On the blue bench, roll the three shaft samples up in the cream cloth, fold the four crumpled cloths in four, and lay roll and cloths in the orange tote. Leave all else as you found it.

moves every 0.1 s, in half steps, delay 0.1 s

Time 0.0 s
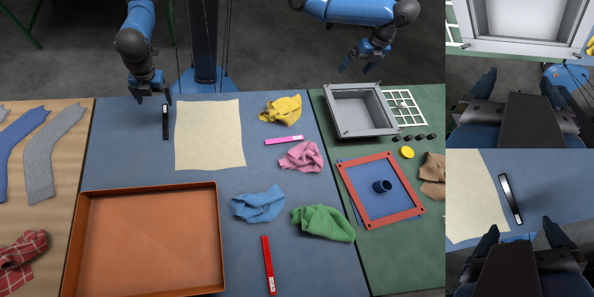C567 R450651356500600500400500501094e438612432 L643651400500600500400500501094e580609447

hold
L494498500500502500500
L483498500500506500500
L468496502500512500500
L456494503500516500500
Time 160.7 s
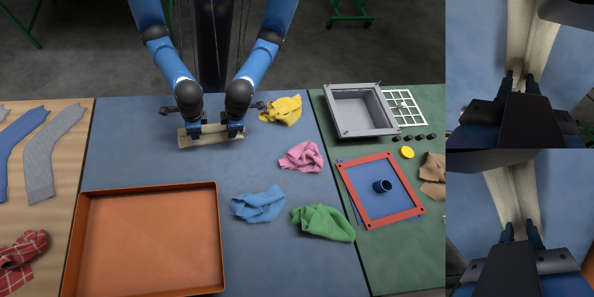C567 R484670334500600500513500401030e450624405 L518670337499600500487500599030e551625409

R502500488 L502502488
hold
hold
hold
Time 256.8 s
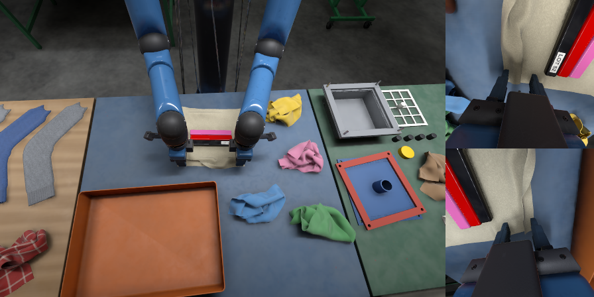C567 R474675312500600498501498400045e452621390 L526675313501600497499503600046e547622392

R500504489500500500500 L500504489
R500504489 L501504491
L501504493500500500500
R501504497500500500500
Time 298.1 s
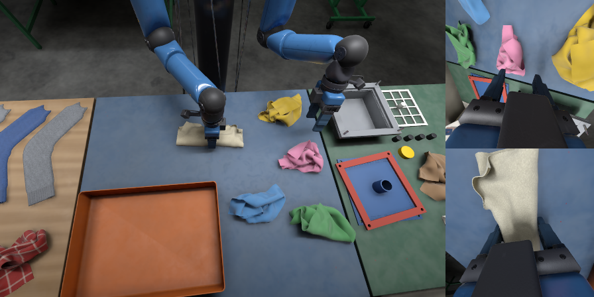C567 R500675333500600500501500400071e455623399 L586643333499594466502534594060e552625415

hold
hold
hold
R500498500500500500497
hold
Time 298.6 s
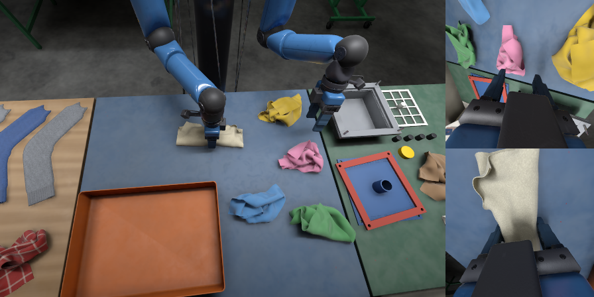C567 R500675334500600500501500400068e455623399 L586643333499594466502534594060e552625415

R500500500500500500497
hold
R501500502500500500497
hold
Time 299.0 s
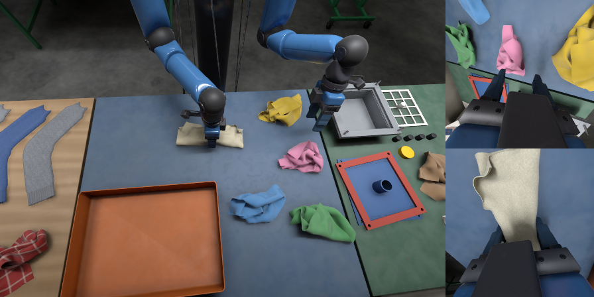C567 R500675333500600500501500400063e455623399 L586643333499594466502534594060e552625415

hold
R498502501500500500497
hold
R500500500498500501497
R500500500498500501497
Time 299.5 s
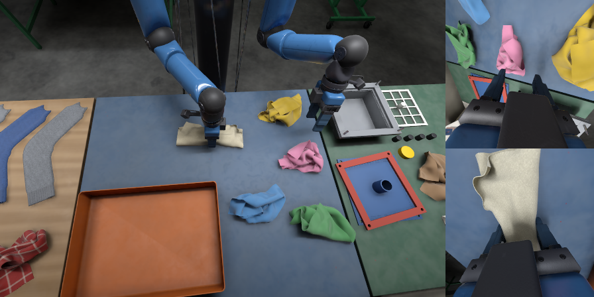C567 R500675334500600500501500400063e455623399 L586643333499594466502534594060e552625415

R500502500500500500497
R500502500500500500497
hold
hold
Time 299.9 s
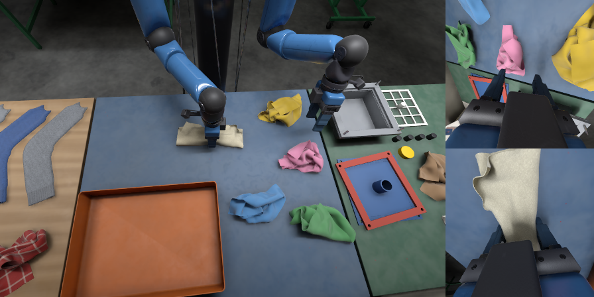C567 R500675334500600500501500400063e455623399 L586643333499594466502534594060e552625415

hold
hold
R498498501
hold
R500494500500500500497
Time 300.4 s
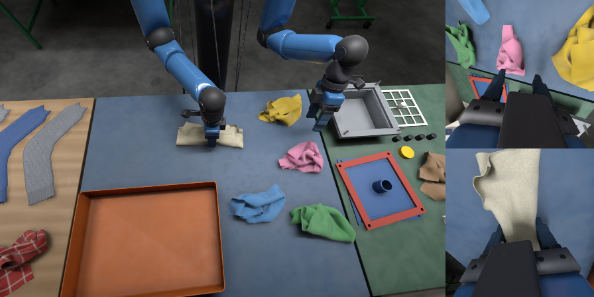C567 R500675334500600500501500400063e455623400 L586643333499594466502534594060e552625415

R500490500500500500497
R497488499500500500497
R496488500
R494490500500500500497
